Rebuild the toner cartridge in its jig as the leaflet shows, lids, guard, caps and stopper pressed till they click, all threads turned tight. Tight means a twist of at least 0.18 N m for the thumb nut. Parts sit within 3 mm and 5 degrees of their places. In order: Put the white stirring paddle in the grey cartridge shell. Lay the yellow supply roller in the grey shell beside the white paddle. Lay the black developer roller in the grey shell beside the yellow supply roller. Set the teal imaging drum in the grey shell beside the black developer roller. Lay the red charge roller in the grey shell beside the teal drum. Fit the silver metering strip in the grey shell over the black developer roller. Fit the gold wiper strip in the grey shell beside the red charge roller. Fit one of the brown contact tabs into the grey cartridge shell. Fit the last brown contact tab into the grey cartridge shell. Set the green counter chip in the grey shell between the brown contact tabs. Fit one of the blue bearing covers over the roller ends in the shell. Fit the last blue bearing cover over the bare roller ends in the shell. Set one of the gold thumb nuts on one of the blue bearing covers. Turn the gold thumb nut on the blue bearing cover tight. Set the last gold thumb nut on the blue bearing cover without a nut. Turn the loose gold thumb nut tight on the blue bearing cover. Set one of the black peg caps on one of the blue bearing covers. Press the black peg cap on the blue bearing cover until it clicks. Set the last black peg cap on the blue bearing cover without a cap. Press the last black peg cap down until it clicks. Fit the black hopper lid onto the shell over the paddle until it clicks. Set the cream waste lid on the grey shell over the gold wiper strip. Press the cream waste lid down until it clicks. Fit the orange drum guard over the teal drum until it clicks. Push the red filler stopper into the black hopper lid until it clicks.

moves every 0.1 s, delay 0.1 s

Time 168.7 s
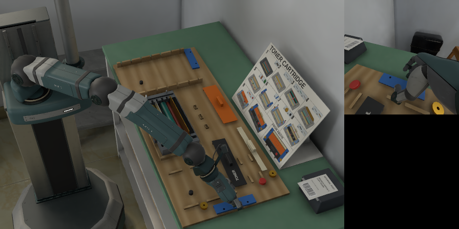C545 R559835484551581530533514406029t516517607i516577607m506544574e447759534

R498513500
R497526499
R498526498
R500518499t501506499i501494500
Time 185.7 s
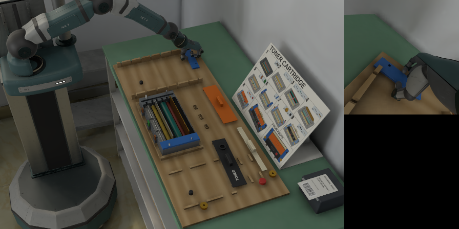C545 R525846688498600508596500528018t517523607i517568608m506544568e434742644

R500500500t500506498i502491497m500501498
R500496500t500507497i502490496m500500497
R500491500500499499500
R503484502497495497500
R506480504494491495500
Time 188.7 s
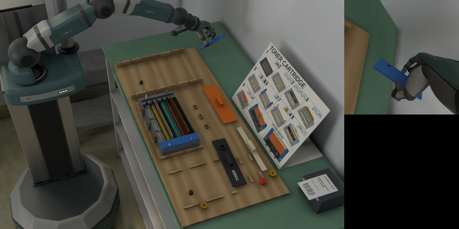C545 R548819684555579474543500590018t517523607i518568608m506544564e436741634

B554500501
B558500501
B562500501
B566500502
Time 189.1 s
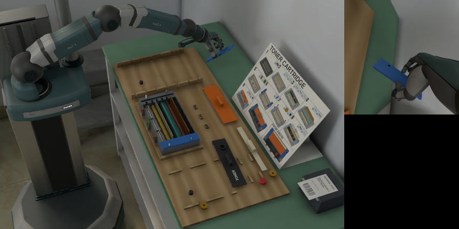C545 R557819659555579474543500590018t517523607i518568608m506544564e444741613

B569500502
B571500502
B572500501
B573500501
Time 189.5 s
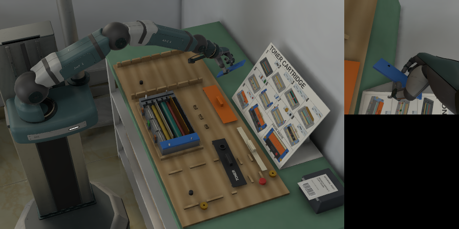C545 R567819632555579474543500590018t517523607i518568608m506544564e454741586

B573500501
B573500502
B571500502
B569500502
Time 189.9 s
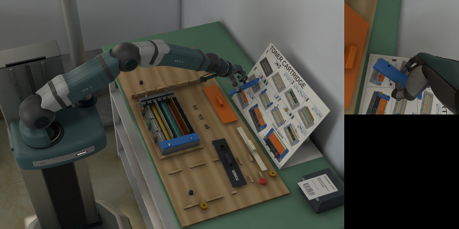C545 R578819603555579475542500591018t517523607i518568608m506544564e465741557

B566500501
B563500501
B559500501
B554500501
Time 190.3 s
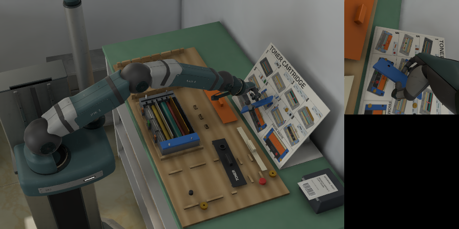C545 R586819580555579475542500591018t517523607i518568608m506544564e475741530

B549500501
B544500501
B538500501
B532500500
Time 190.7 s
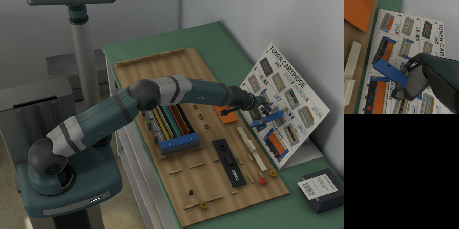C545 R594819559555579475542499591018t517523607i518568608m506544564e482741510

B525500500
B518500500
B511500500
B504500501
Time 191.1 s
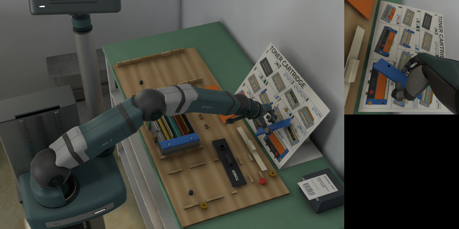C545 R598819550555579475542499591018t517523607i518568608m506544564e486741499

B500500507
B499500517
B500500529
R499500500 B500500540
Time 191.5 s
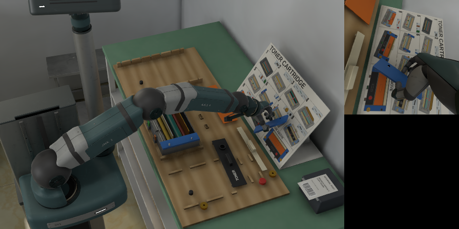C545 R596819554556579476539500592018t517523607i518568608m506544564e486741500

R499500501 B500500550
B500500558
R499499501 B500500566
B500500572
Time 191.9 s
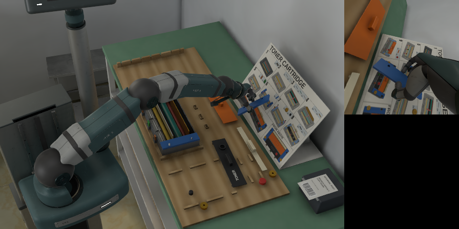C545 R580819584559579486523500597018t517523607i518568608m506544564e482741511

B500500577
R499500500 B500500578
B500500579
B500500578
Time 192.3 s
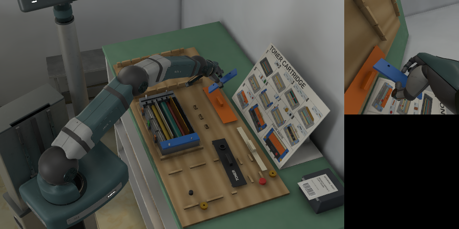C545 R555819616561580498504500600018t517523607i518568608m506544564e472741526

B500500575
B500500569
B500500563
B500500555
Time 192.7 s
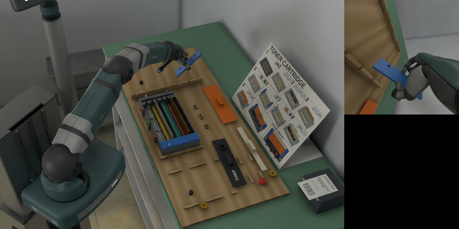C545 R516819647559579513479500598018t517523607i518568608m506544564e460741539

R500499500 B500500547
R501499499 B500500537
B500500525
B500500513
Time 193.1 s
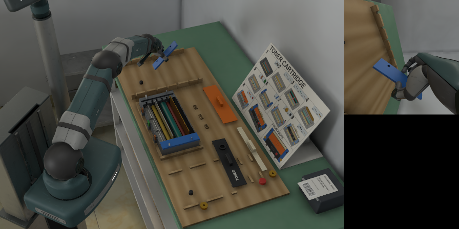C545 R493819660557579521466500594018t517523607i518568608m506544564e450741545

R501500499
hold
hold
hold
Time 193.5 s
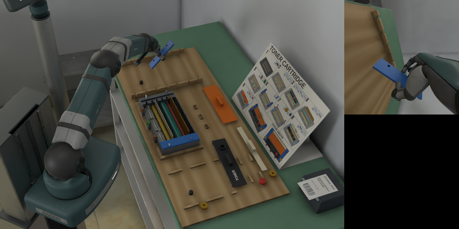C545 R491819661557579522465500594018t517523607i518568608m506544564e449741546

R499506496
R498513493
R498516492
R497516492
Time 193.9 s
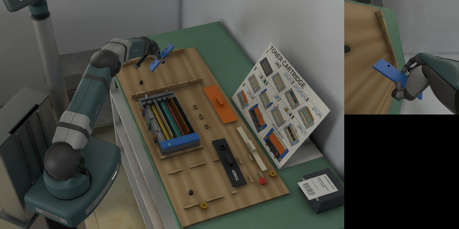C545 R491823659557579521465500594018t517523607i518568608m506544564e449741546

R497516492
R498516492500501501500
R500517493
R501517496
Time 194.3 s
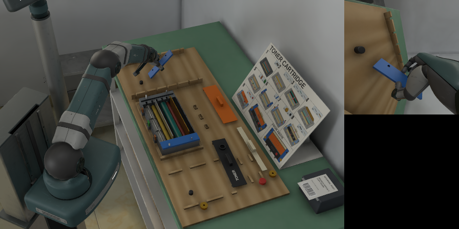C545 R490830656556580521466499594018t517523607i518568608m506544564e449741546

R503517499
R506516501500500499500
R507516502
R505517502
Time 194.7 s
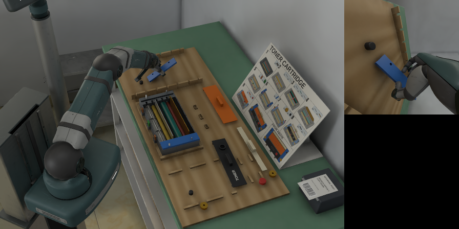C545 R491836655557580521466500594018t517523607i518568608m506544564e450746547

R503517502
R503515501500500500500
R502512500
R501509500
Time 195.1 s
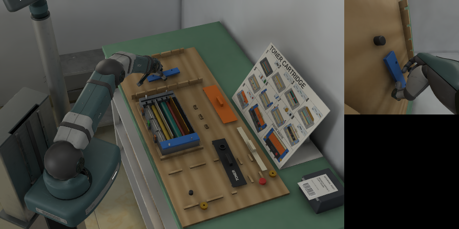C545 R493844656557579520467500594018t517523607i518568608m506544564e451752549

hold
hold
hold
R500498499
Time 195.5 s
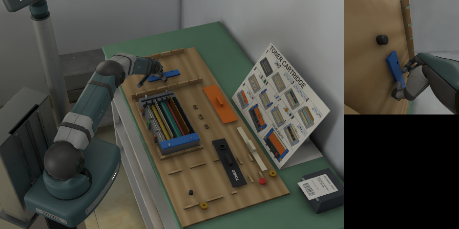C545 R493845656557579521467500594018t517523607i518568608m506544564e451754549

R500493498
R499486492t499506498i501492497m500501499
R498482483499500499500t499504498i500493497
R497481470498500499500
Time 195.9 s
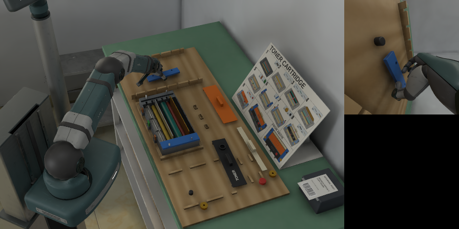C545 R493841654558579520467500594018t517523607i518568608m506545563e451750548

R496481460498500499500t500505497i501492497
R495481454497500499500t501506498i501493498
R494482451t501506499
R495483453497501500500t501500501i499505502m500498512
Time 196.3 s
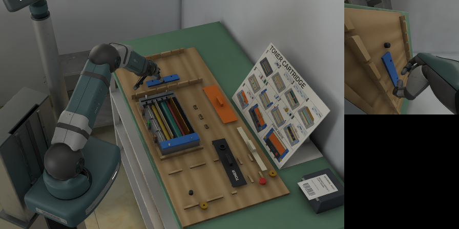C545 R491833637559579519466503594008t517529605i519559605m506545563e450731541

R498489470t501498502i499507503
R500496489
Rt500499501m500500502
R500500500500500500500t499497500i499503500m500501500
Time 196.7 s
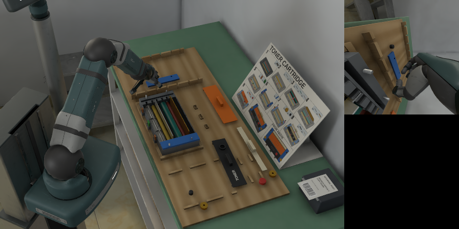C545 R489830627559579517467505594010t518529606i518566608m506543574e449721535

Rt498488501i498512500
Rt497488501
hold
Rt500497500
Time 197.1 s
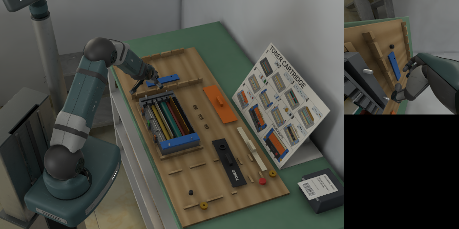C545 R489830627559579517467505594025t516519607i516575608m506544574e448721535

R500500500
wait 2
R500496500
R500492500
R500488499
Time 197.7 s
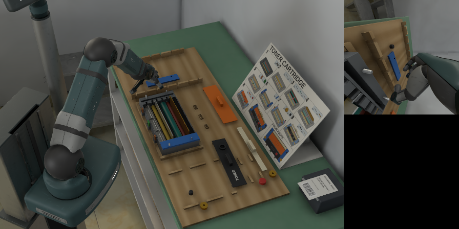C545 R489829627559579517467505594029t516516607i516578608m506544574e448720535

R500485499
R500479500
R500476500
R500483500
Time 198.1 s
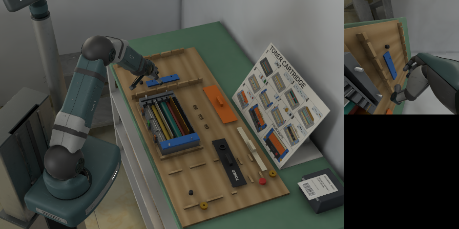C545 R489823627559579517467505594029t516516607i516578608m506544574e447717532

hold
hold
hold
R500502513
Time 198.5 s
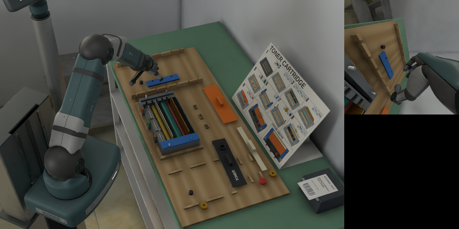C545 R489818627559579517467505594029t516516607i516578608m506544574e447715530

R500505528501499500500
R499509541502499501500
R498510548502499501500
R498510549502498501500
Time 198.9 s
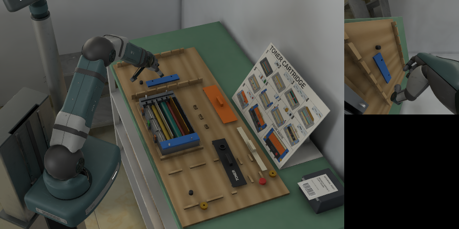C545 R489820635559579518466504594029t516516607i516578608m506544574e447722536

R498510546
R498508536502499500500
R498505525503499500500
R498502513
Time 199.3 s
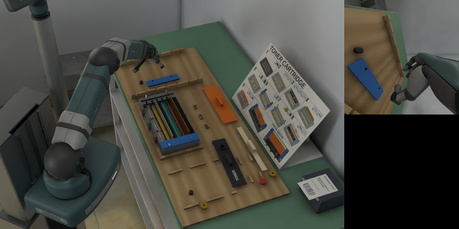C545 R489824655557580520464502593029t516516607i516578608m506544574e448739545

R499500504501500500500
hold
hold
hold
B500500494
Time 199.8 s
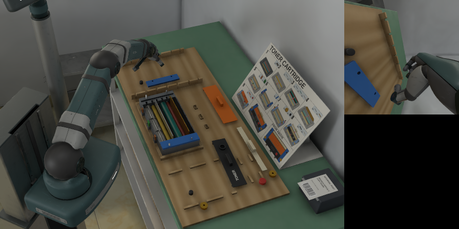C545 R489825659557579522464500593029t516516607i516578608m506544574e448742547

B500500484
B500500471
R501500499 B500500460
R501500499 B500500450
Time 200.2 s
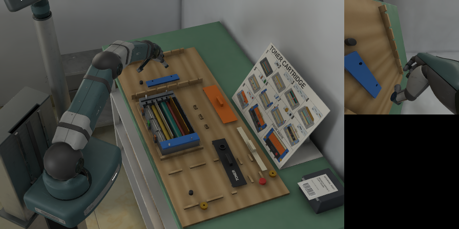C545 R494825657558579520467500594029t516516607i516578608m506544574e451742545

B500500442
R501499499 B500500434
B500500428
B500500424
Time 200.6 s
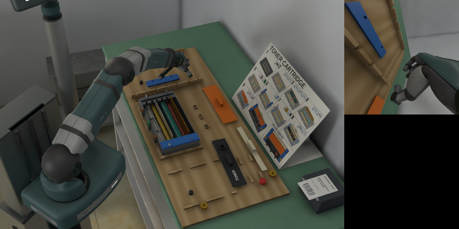C545 R526825638560579509485500599029t516516607i516578608m506544574e462742537

R500500500 B500500422
B500500421
B500500422
B500500425
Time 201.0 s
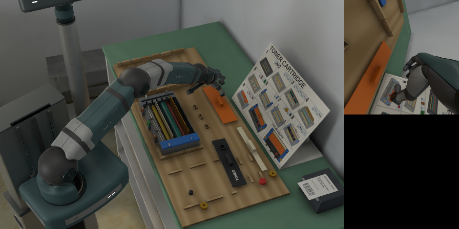C545 R561825607561579495508500600029t516516607i516578608m506544574e475742523

B500500430
B500500437
B500500445
R499500500 B500500453
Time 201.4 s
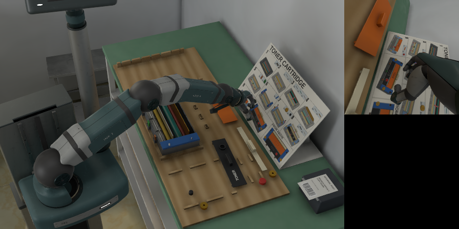C545 R585825572558579482529500596029t516516607i516578608m506544574e483742508

B500500463
R499499501 B500500475
B500500487
R500500501 B504500496
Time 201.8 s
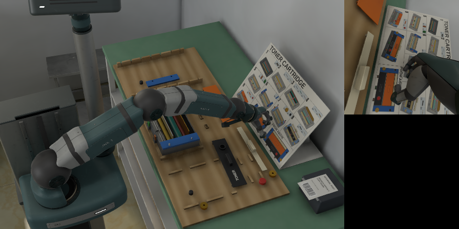C545 R594825552556579476540500592029t516516607i516578608m506544574e486742500

R500500501 B516500500
B528500501
B531500500
B522500500
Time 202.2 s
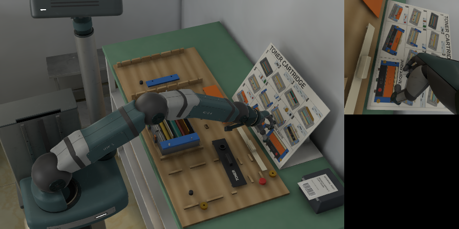C545 R597825545556579475540500592029t516516607i516578608m506544574e489742494

B509500503
B500500510
B499500520
B500500532
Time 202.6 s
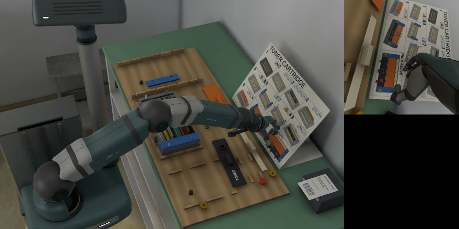C545 R599825541556579476540500592029t516516607i516578608m506544574e490742489

R500500500 B500500543
B500500553
B500500561
R499499500 B500500568
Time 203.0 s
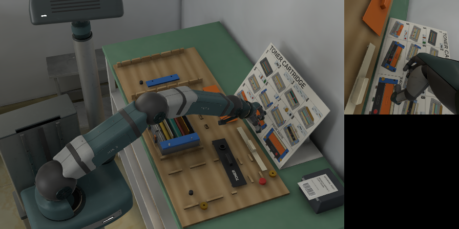C545 R588825564558579483528500596029t516516607i516578608m506544574e487742498

B500500573
B500500576
B500500579
B500500579
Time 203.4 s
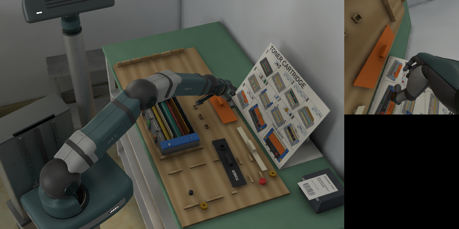C545 R562825599561579496507500600029t516516607i516578608m506544574e478742513

R499500500 B500500578
B500500574
B500500569
B500500563
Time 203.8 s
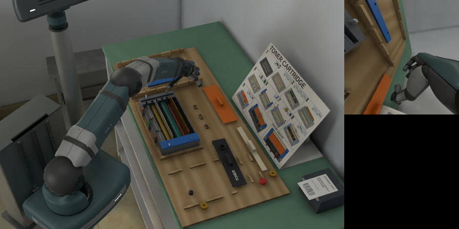C545 R532825626560579509486500599029t516516607i516578608m506544574e465742527

B500500555
R500499499 B500500546
R501499499 B500500535
B500500525
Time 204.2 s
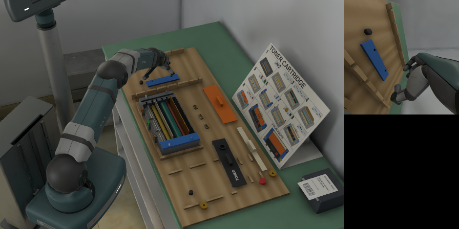C545 R498825646557579520467500594029t516516607i516578608m506544574e454742535

R501500500 B500500513
R501500499
R501500499
hold
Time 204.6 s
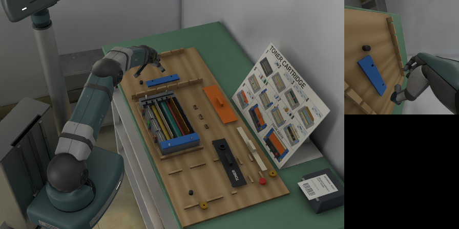C545 R490825650556579523463500593029t516516607i516578608m506544574e451742536

hold
R503518498
R506535496500501500500
R506539496
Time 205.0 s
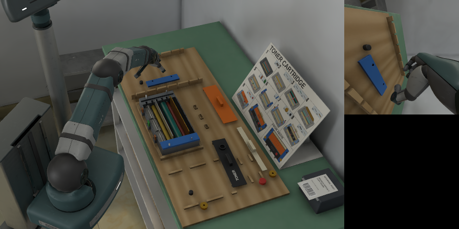C545 R490826650557579523463500593029t516516607i516578608m506544574e452744537

R504533497
R502524498
R500517499t501506500i501494500
R499512499t501507500i501497500
